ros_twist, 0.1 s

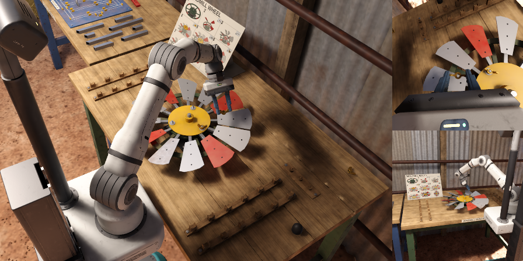R 597 219 147, -5 -58 -82, -97 23 -10, 38. Base. Camera -79 -660 1202, 36 58 -73, 86 -51 2

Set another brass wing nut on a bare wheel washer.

twist: {linear: {x: -0.125, y: 0.256, z: -0.024}, angular: {x: -0.01, y: 0.00, z: 0.55}}
gripper: {position: 0.029}
cmd_vel: {linear: {x: 0.000, y: 0.000}, angular: {z: 0.00}}
